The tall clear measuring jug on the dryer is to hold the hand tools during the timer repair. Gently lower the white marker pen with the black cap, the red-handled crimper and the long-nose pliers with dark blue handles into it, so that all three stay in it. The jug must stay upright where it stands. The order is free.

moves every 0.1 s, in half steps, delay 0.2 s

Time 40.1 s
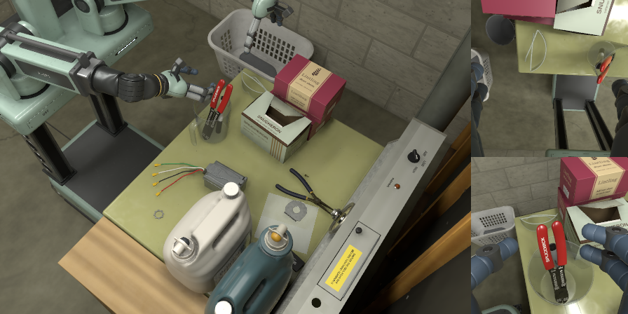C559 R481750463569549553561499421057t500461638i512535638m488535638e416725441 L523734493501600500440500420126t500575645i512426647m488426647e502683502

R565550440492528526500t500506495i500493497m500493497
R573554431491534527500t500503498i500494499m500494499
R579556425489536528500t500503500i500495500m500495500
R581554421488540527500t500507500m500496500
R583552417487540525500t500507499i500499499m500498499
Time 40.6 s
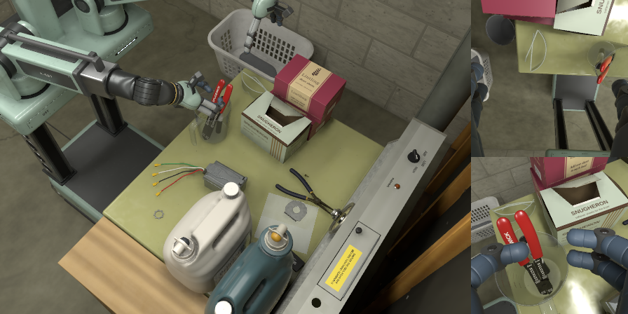C559 R493760451568563537545504411032t500473629i512522630m488522631e429726439 L523734493501600500440500420126t500575645i512426647m488426647e501683502

R584550416486542521500t500503500i500499500m500499500
R587548416485542519500t500501499i500496499m500496499
R589544415482544516500t500506497i500492497m500492497
R593540414481544512500t500501500i500498500m500498500
R596534414479544509500t500499501i500503501m500503501
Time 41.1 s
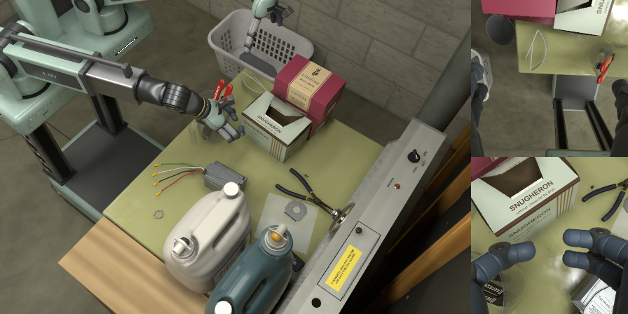C559 R508770436565575515522501402023t500479629i512519630m488519630e444727436 L523734493501600500440500420126t500575645i512426647m488426647e501683502

R601530415478544504500t500497502
R605528417477542503500
R607530423476540498500
R600546434478534494500
R586566447480528493500
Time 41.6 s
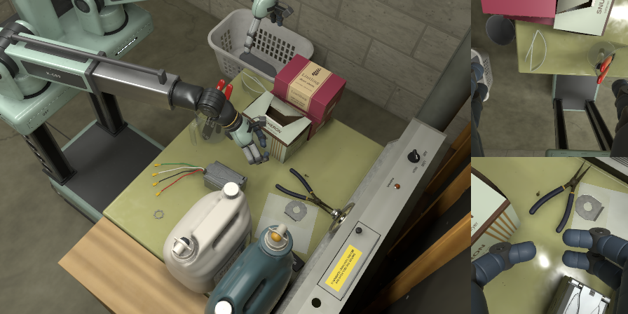C559 R528777418561578486492488401024t500479629i512520630m488520630e465731435 L523734493501600500440500420126t500575645i512426647m488426647e501683502

R561582464485518494500
R535588481492512496500
R516582491
R503568498499502498500
R499546498
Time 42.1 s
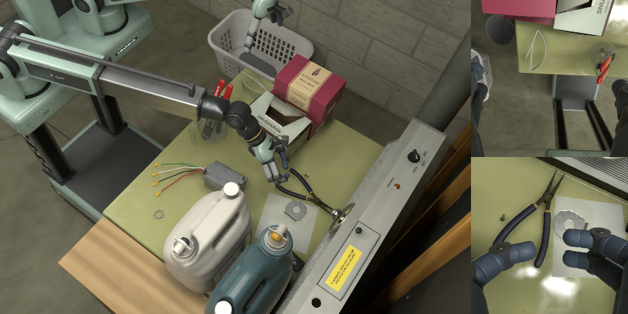C559 R542791409560574468477478405024t500479629i512520630m488520630e481744435 L523734493501600500440500420126t500575645i512426647m488426647e501683502

hold
hold
hold
hold
R498520501
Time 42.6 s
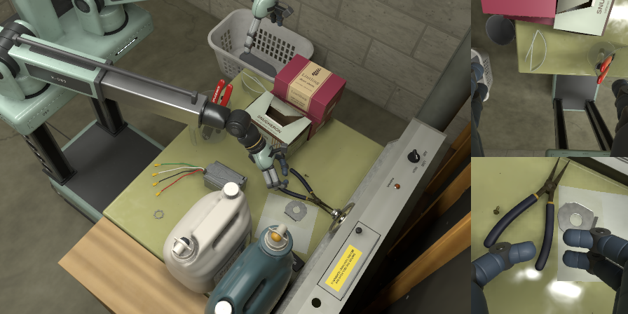C559 R542799408560573467476478406024t500479629i512520630m488520630e482752436 L523734493501600500440500420126t500575645i512426647m488426647e502683502

R498540504
R498554504
R498552504
R497544502
R498538501
R497532500
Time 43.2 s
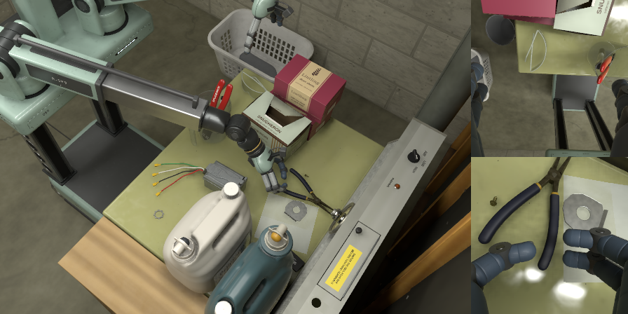C559 R542807409560573467476478406024t500479629i512520630m488520630e482759436 L523734493501600500440500420126t500575645i512426647m488426647e502683502

R500524500
hold
R498508501
hold
R497500500
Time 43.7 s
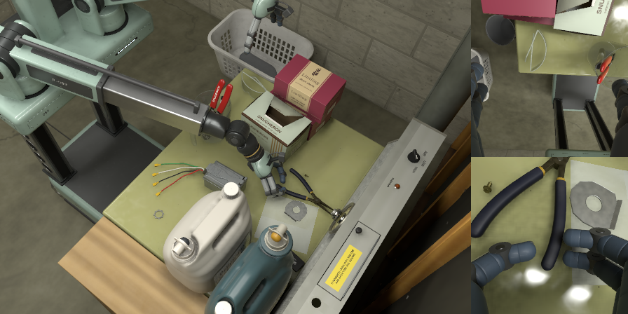C559 R542812409560573467476478406024t500479629i512520630m488520630e482764436 L523734493501600500440500420126t500575645i512426647m488426647e502683502

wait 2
Rt500506500i500495500m500495500
R499498498
Ri500495500m500495500
Rt500503500i500495500m500495500
Rt500502500i500495500m500495500
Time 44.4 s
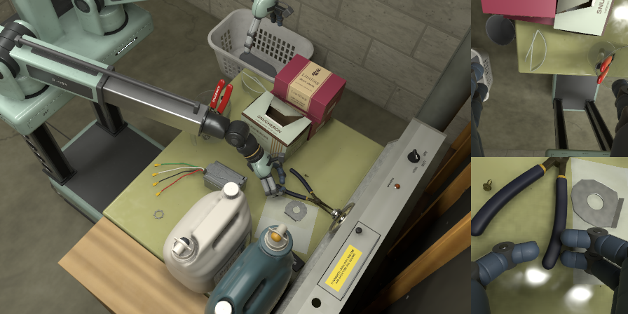C559 R542813409560573468476478405015t500484629i512516630m488516630e482764436 L523734493501600500440500420126t500575645i512426647m488426647e502683502

Rt500503500i500495500m500495500
Rt500503500i500495500m500495500
Rt500501500i500495500m500500501
Rt500499500i500495500
Rt500500499i500501500m500499499
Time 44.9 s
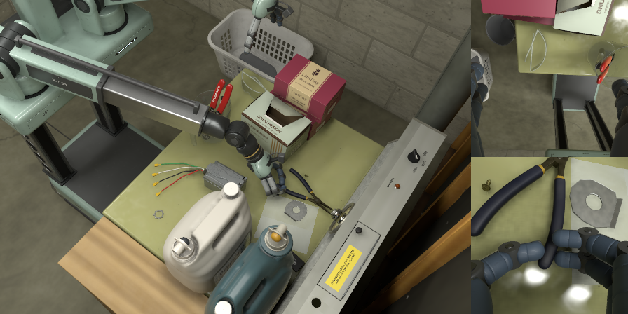C559 R542812409560573467476478406007t500487630i512509630m488512631e482763436 L523734493501600500440500420126t500575645i512426647m488426647e501683502

Rt500507495i500496497m500493496
Rt500514491i500491494m500488493
Rt500516489i500489493m500486492
Rt500512492i500495497m500488494
Rt500509494i500501501m500489495
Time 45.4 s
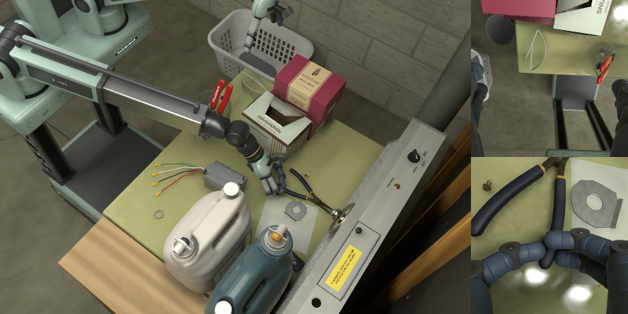C559 R542812409560573467476478406001t500488629i512500626m488513631e482764436 L523734493501600500440500420126t500575645i512426647m488426647e502683502

Rt500508495i500502502
hold
Rt500510493i500499500m500487494
Rt500512492i500498498m500486493
Rt500514491i500496498m500484492
Rt500515489i500496497m500483491
Rt500516487i500495496m500481489
Rt500517486i500495496
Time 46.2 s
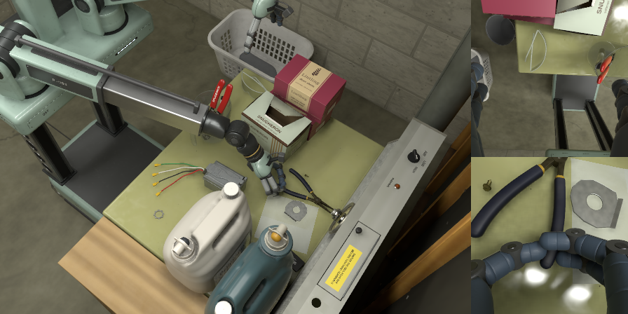C559 R542812409560573467476477406000t500489630i512499626m488513631e482764436 L523734493501600500440500420126t500575645i512426647m488426647e502683502

Rt500518486i500493496m500479488
hold
R500496500
R500494500500498500500
R498494501501496502500t500519486m500477487
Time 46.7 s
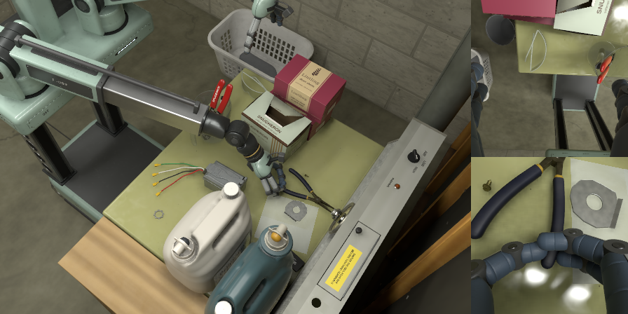C559 R542812409560573467476477406000t500489630i512498626m488514632e482764436 L523734493501600500440500420126t500575645i512426647m488426647e502683502

R495494504502492503500t500516489i500496498m500479489
R489496506504490505500t500512492i500499499m500482490
R486496508505488506500t500508495i500501501m500484492
R483498511506486511500t500509494i500501500
R480498513507482512500m500485492
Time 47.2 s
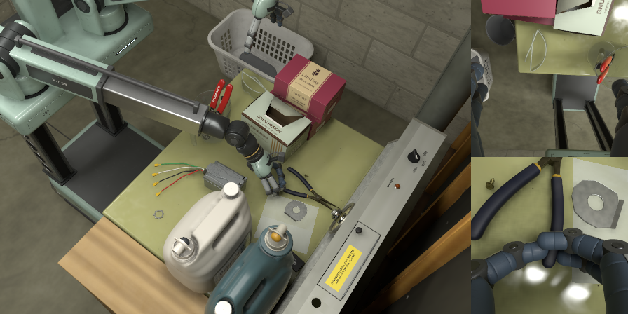C559 R541812410559575470480478404000t500490630i512498627m488513633e481762435 L523734493501600500440500420126t500575645i512426647m488426647e502683502

R475498519509480518500
R468498527510482520500
R459498536511486524500
R453498544511492524500
R449500549510498523500
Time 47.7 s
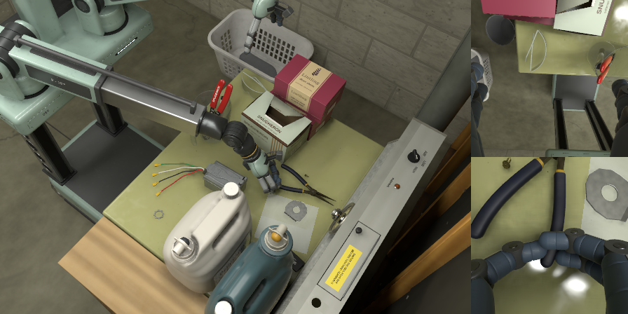C559 R537812413554582481493482402000t500489631i512499627m488513632e480758433 L523734493501600500440500420126t500575645i512426647m488426647e502683502

R448500550509502518500
R446500551507504515500
R445500550t500512491i500498499m500485492
R443500551503502508500t500514490i500497498m500483491
R444500548504500505500t500513490m500484491
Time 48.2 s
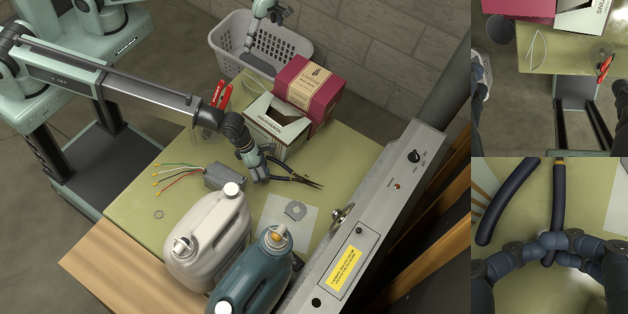C559 R526812423543589486496487401000t500489631i512499627m488513632e476755439 L523734493501600500440500420126t500575645i512426647m488426647e502683502

R444500542t500511491i500499499m500485492
R449498536502500503500t500509493i500501500m500486492
R456498531
R465498527i500499500
R478498517
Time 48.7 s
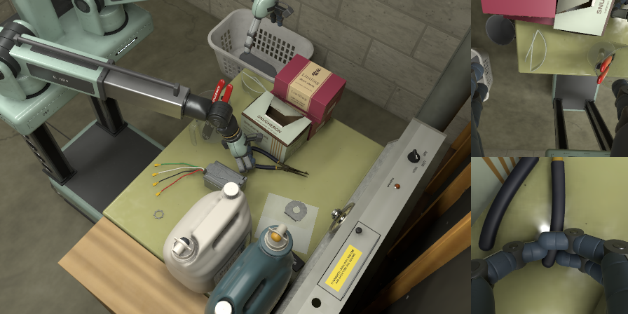C559 R516813432540591488496488401000t500490631i512499627m488513632e466754446 L523734493501600500440500420126t500575645i512426647m488426647e502683502

hold
Rt500510493i500499499m500485492
Rt500509493m500486492
hold
hold
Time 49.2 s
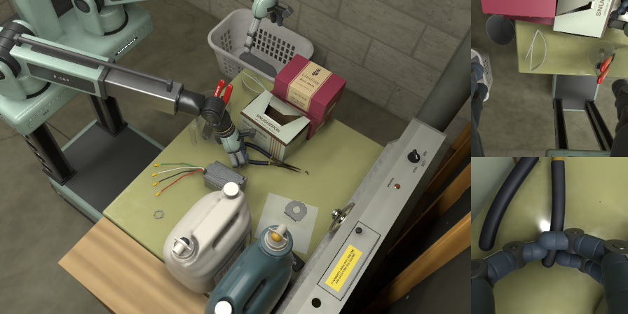C559 R512813435539591488496488401000t500489631i512499627m488513633e464754448 L523734493501600500440500420126t500575645i512426647m488426647e502683502

Rt500505497m500493497
Rt500501500i500500501m500499500
Rt500498500i500502500m500502500
Rt500495500i500505500m500505500
Rt500489501i500513501m500511499
Rt500490500i500518503m500508499
Rt500494499m500503499
Rt500498498i500509502m500500499
Rm500499499
hold
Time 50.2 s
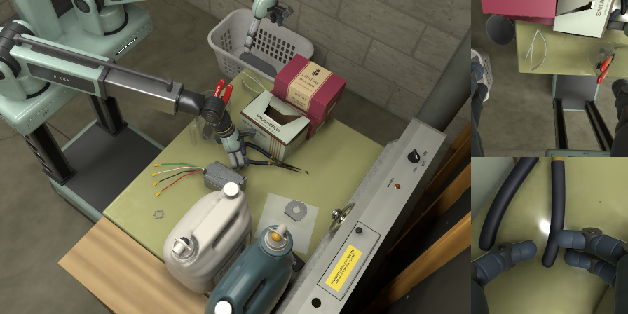C559 R512813435539591488496488401022t500479631i512515630m488521632e464754448 L523734493501600500440500420126t500575645i512426647m488426647e502683502

hold
Ri500501500
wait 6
R500496500500502503500
R502494499503506508500
R503494498505512514500
R505494496509518518500
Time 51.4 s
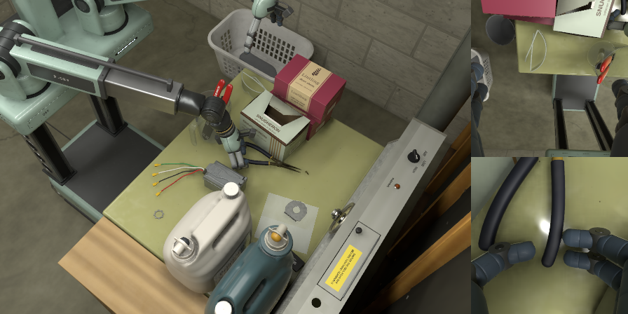C559 R512812435538592488496489401025t500478630i512520630m488521631e465754448 L523734493501600500440500420126t500575645i512426647m488426647e502683502

R506496495510522523500
R509500496512526526500
R509504496513526528500
R509506496513526528500
R506508495513522523500
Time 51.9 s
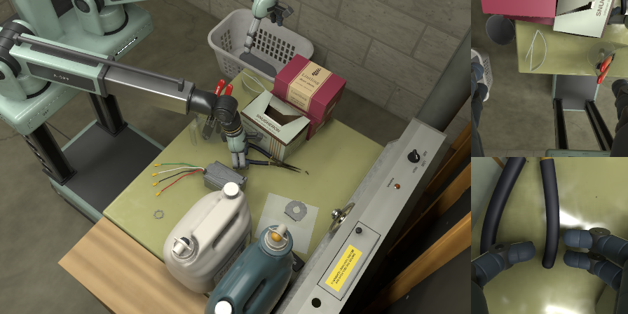C559 R513813434522597490482494402025t500478630i512520630m488521631e475751446 L523734493501600500440500420126t500575645i512426647m488426647e502683502

R506508495510520520500
R505508496507514515500
hold
hold
hold
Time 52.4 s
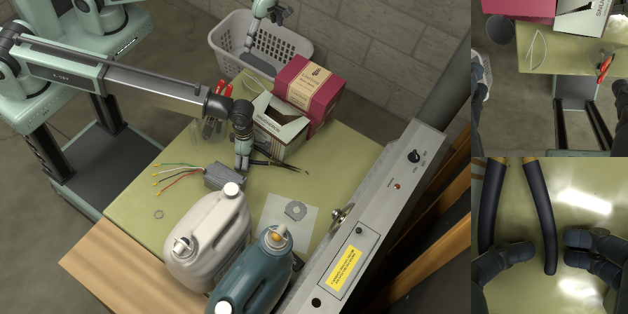C559 R514814433508600495471497404025t500478629i512520630m488520630e485752443 L523734493501600500440500420126t500575645i512426647m488426647e502683502

hold
Rt500501500
Rt500505500i500495500m500495500
hold
Rt500504500i500495500m500495500
Rt500503500i500495500m500495500
Ri500495500m500496500
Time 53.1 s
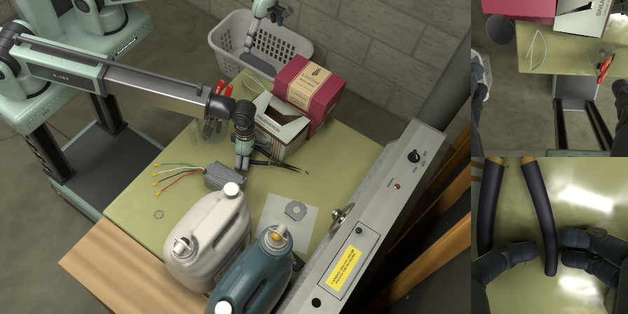C559 R514814433507600495471497404018t500482629i512517630m488517630e485752443 L523734493501600500440500420126t500575645i512426647m488426647e502683502

Rt500503500i500495500m500496500
Rt500504500i500495500m500496500
Rt500499500i500501500m500496500
Rt500502498i500497498m500498499
Rt500510494i500491495m500493496
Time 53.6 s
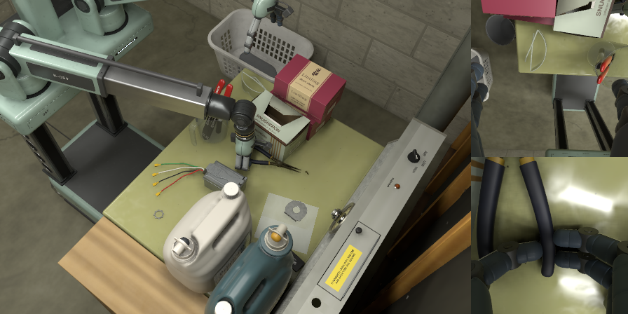C559 R514814433508600495471497404009t500485630i512511631m488511631e485752443 L523734493501600500440500420126t500575645i512426647m488426647e502683502

Rt500517489i500486492m500488493
Rt500517488i500486491m500487492
Rt500518488i500484491m500486492
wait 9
R499498498
R499496498
R499494498
hold
R497492500
hold
R500492500
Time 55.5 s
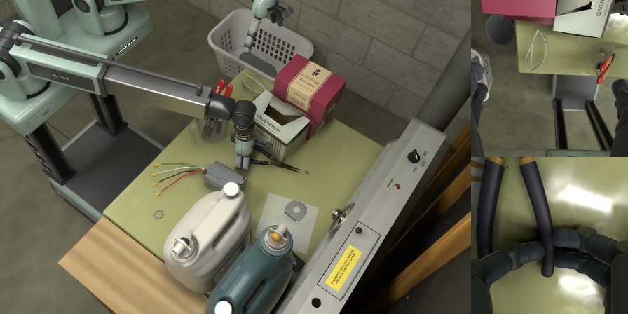C559 R514814433507600495471497404005t500487629i512510631m488509630e485751443 L523734493501600500440500420126t500575645i512426647m488426647e502683502

R500494500
R500494500
R500494500
hold
R498492501
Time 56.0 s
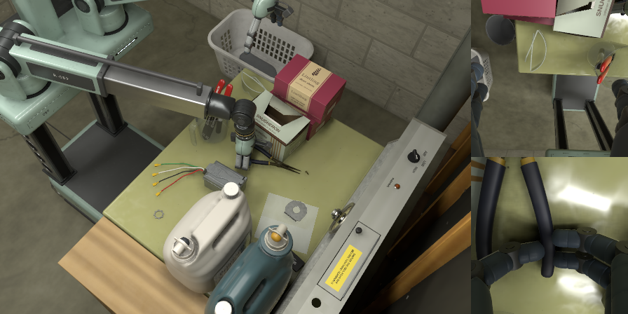C559 R514813433507600495471497404005t500487629i512510631m488509630e485751443 L523734493501600500440500420126t500575645i512426647m488426647e502683502

hold
R497492500
R499492498
R499492498
hold
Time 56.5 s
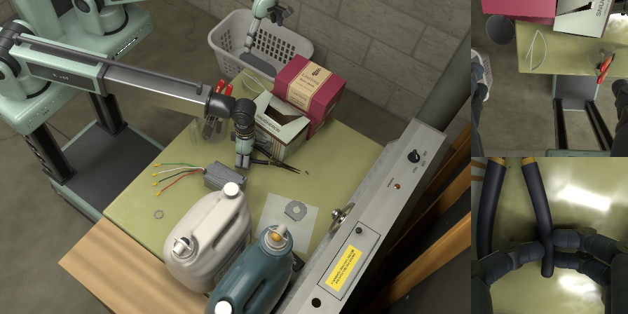C559 R514813433507600495471497404005t500487629i512510631m488509630e485750443 L523734493501600500440500420126t500575645i512426647m488426647e502683502

hold
hold
R497488500
R496478498
R494464495
R494454492i500483489
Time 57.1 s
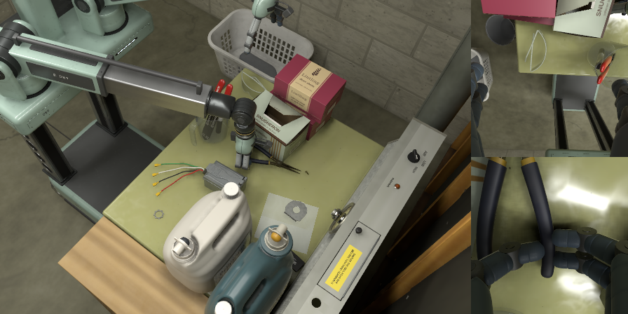C559 R514812433507600495471497404005t500487629i512510631m488509630e485749443 L523734493501600500440500420126t500575645i512426647m488426647e502683502

R495440494502500499500
R496428495
R497408500502502499500
R497390502503502498500
R492376509508508497500
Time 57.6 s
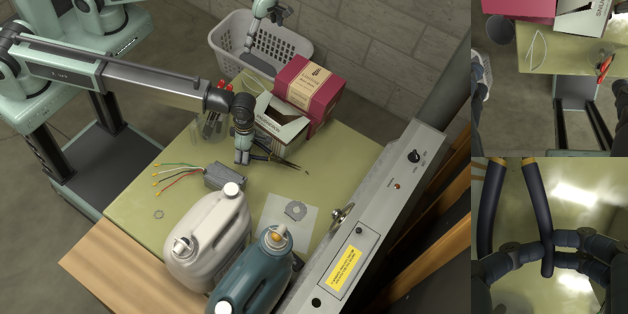C559 R513802432507600495471497404005t500487629i512510631m488509630e484739441 L523734493501600500440500420126t500575645i512426647m488426647e502683502

R485376514515514493500
R479398521523524490500
R475428529530528487500
R473452533535532486500
R474464535536534488500
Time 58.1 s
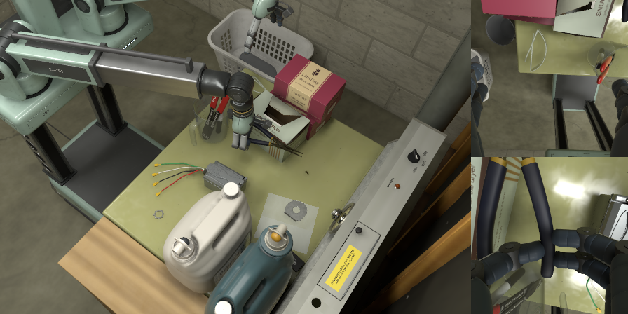C559 R512782434510599501464504407005t500487629i512510631m488509630e482724440 L523734493501600500440500420126t500575645i512426647m488426647e502683502

R474466535537534489500
R475464537537534489500
R474462535540532490500
R475460537540532490500
R474458535541532491500
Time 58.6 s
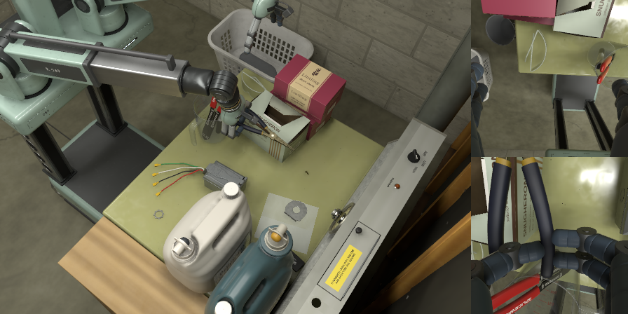C559 R507773442522595523444531423005t500487629i512510631m488509630e469718436 L523734493501600500440500420126t500575645i512426647m488426647e502683502

R474454535540532493500
R473452533541530494500
R473448533541530494500
R470446530542528496500
R469444529542528496500i500483488m500487493
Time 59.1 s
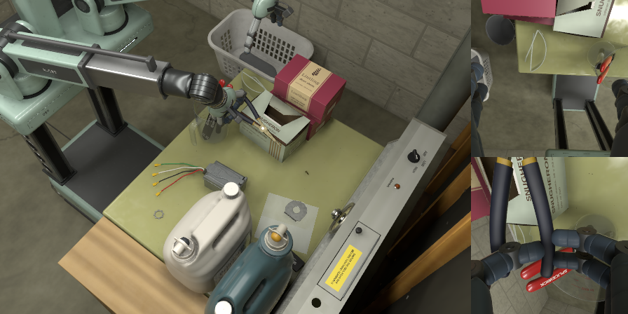C559 R502765449532586540433550446005t500487629i512510631m488509630e460717434 L523734493501600500440500420126t500575645i512426647m488426647e502683502

R469442529543526497500
R468440527545526496500
R467436525546524498500
R465434524546524498500
R464432522546522500500
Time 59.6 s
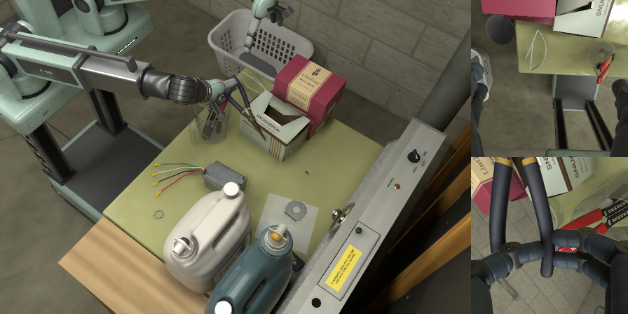C559 R497755455543571556427564476005t500487629i512510631m488509630e448716432 L523734493501600500440500420126t500575645i512426647m488426647e502683502

R464430522547520499500
R463430521547518499500
R460428520548518501500
R458426517548516501500
R455424517548514501500
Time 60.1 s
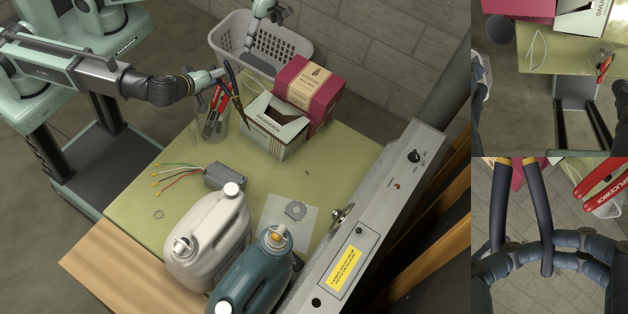C559 R490740461554549569426566512005t500487629i512510631m488509630e434716430 L523734493501600500440500420126t500575645i512426647m488426647e502683502

R454422512548512501500
R452424514550512502500
R453436511551510504500
R452454509549508505500
R459496506543506510500
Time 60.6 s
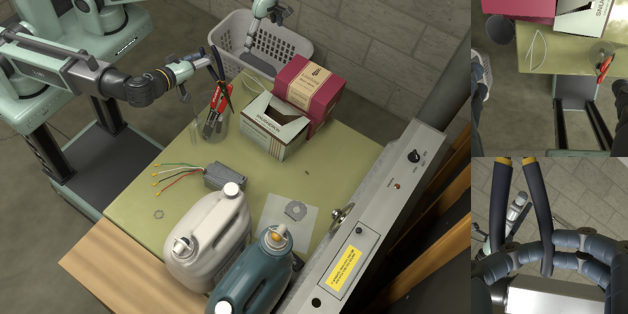C559 R481724464561525575427556540005t500487629i512510631m488509630e422716431 L523734493501600500440500420126t500575645i512426647m488426647e502683502

R468536504535504513500
R480566503525502516500
R488572504517500512500
R494552502509500508500
R497528502
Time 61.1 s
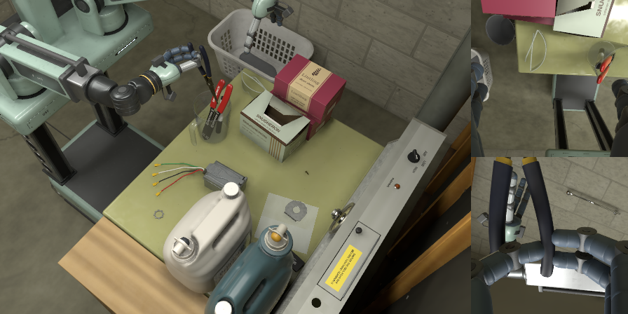C559 R474727465563510577426537555005t500487629i512510631m488509630e415726432 L523734493501600500440500420126t500575645i512426647m488426647e502683502

hold
hold
hold
hold
R500506490500488503500
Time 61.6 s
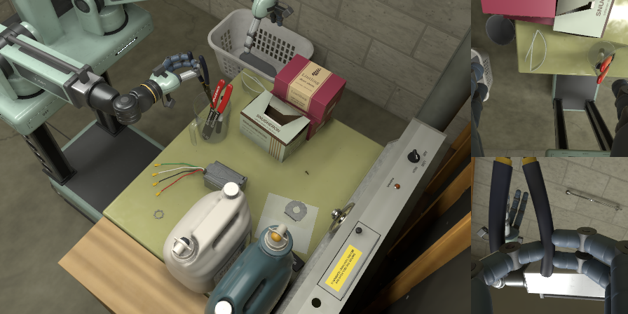C559 R474732466562509578425534556005t500487629i512510631m488509630e415730432 L523734493501600500440500420126t500575645i512426647m488426647e501683502

R503516480501478504500i500482487m500488493
R507530470503466508500
R507542467503460508500
R505566471503466508500
R503586478502474506500
R502602489
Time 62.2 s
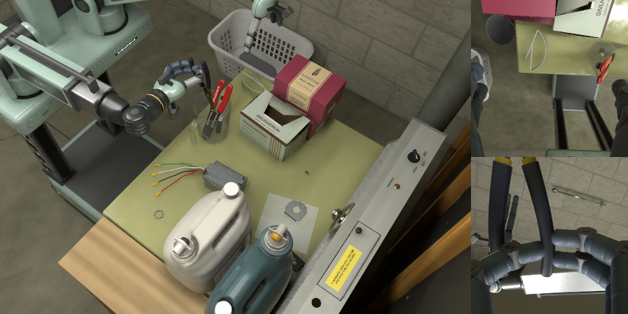C559 R474737462547510588415530543005t500487629i512510631m488509630e426734421 L523734493501600500440500420126t500575645i512426647m488426647e501683502

R501604494
R499596498
R498586501
R498570501
R500558500
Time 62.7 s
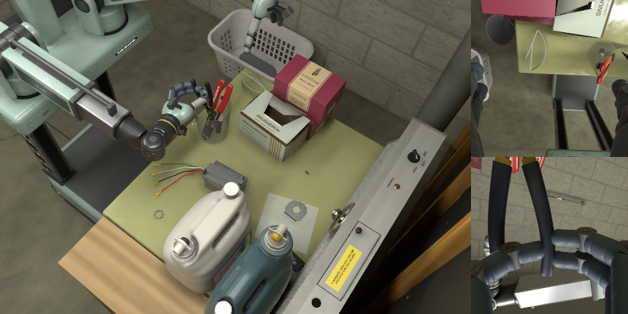C559 R475755460539510591411528536005t500487629i512510631m488509630e430747418 L523734493501600500440500420126t500575645i512426647m488426647e501683502

R500546500
R498538501
R497530500
R497524500
hold
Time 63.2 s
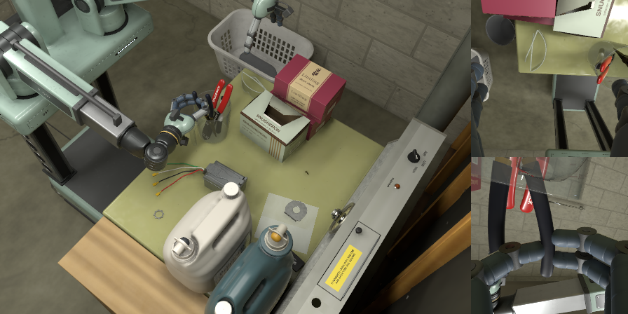C559 R475768460540510591411528536005t500487629i512510631m488509630e430758418 L523734493501600500440500420126t500575645i512426647m488426647e502683502

R500506500
hold
hold
hold
Rt500514491i500486490m500491495
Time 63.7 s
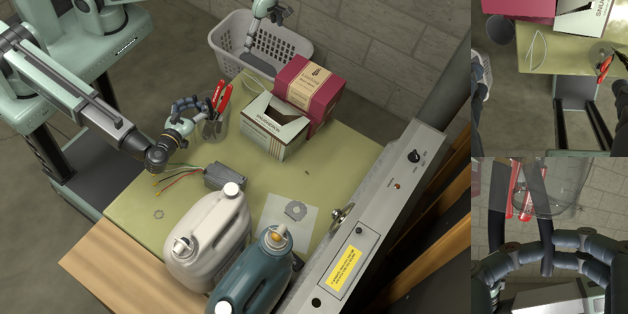C559 R475771460539510591411528536005t500487629i512510631m488509630e430760418 L523734493501600500440500420126t500575645i512426647m488426647e502683502

Rt500505497i500495497m500497498
Rt500499500i500501500m500501500
Rt500497500i500503500m500503500
Rt500495500i500504500m500505500
Rt500492500i500509499m500508500
Rt500495500i500507500
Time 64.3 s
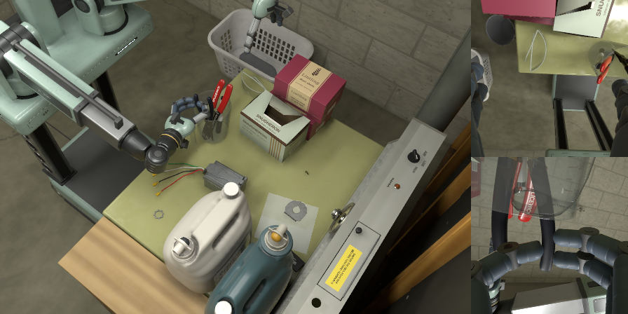C559 R475771460539510591411528535010t500485630i512512631m488511630e430760418 L523734493501600500440500420126t500575645i512426647m488426647e502683502

Rt500498500i500504500
Ri500501500
Rt500501500
hold
hold
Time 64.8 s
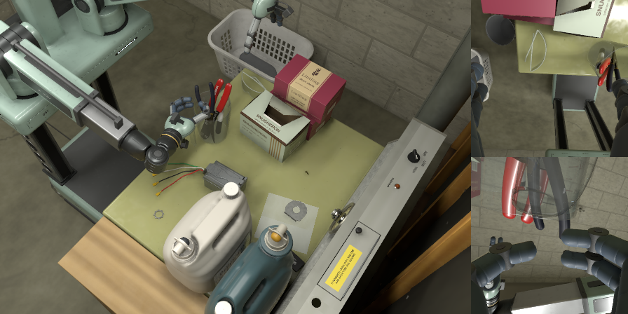C559 R475771460539510591411528535022t500480630i512519631m488518630e430760418 L523734493501600500440500420126t500575645i512426647m488426647e502683502

R498498497
R492494483
R486488468
R479476453
R476460445
R476436445
R480418450
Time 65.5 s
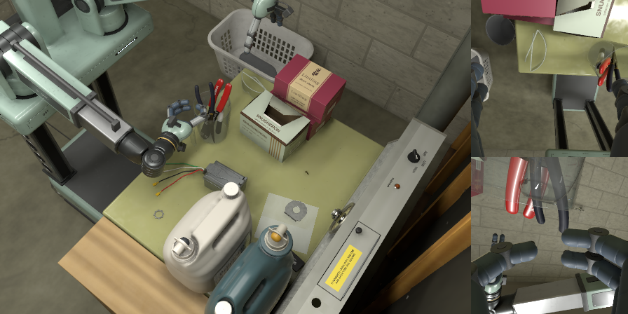C559 R473769455540510591411528536021t500480630i512519631m488518630e429759415 L523734493501600500440500420126t500575645i512426647m488426647e502683502

R481404459
R485398464
R485394467
R486392468
R485396471
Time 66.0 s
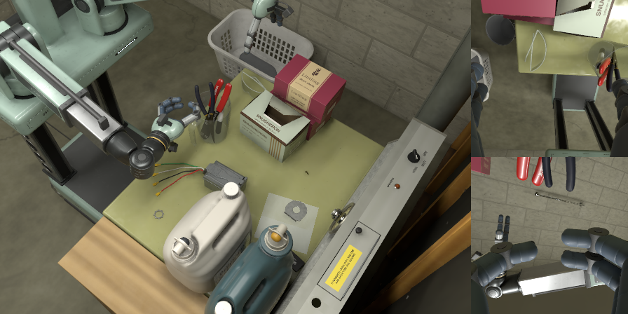C559 R469752446540511591411528535021t500480630i512519631m488518630e426746407 L523734493501600500440500420126t500575645i512426647m488426647e502683502

R488406474
R491434482
R494462489
hold
hold
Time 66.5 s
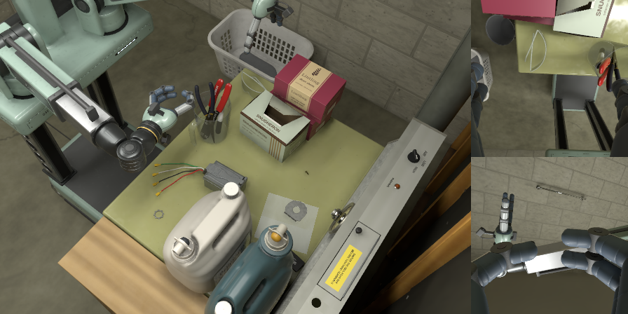C559 R466734441539511591411528535021t500480630i512519631m488518630e424730402 L523734493501600500440500420126t500575645i512426647m488426647e502683502

hold
hold
hold
hold
hold
